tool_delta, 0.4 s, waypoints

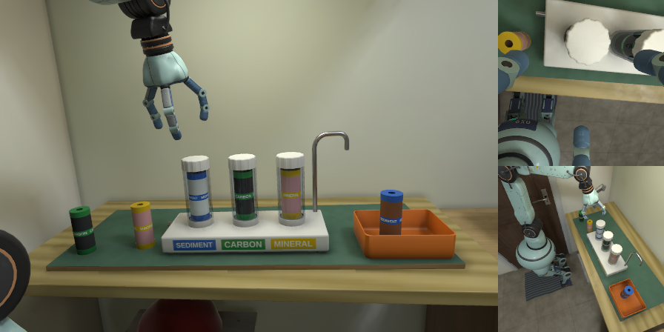R -156 78 755, 12 97 23, 89 0 -46, 100, tips 0 -58 147, 51 29 147, -50 29 147. Base. Camera 385, -1 23 97, 100 6 0

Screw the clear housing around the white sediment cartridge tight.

R489500489500509492501t500500500i500500500m499500500
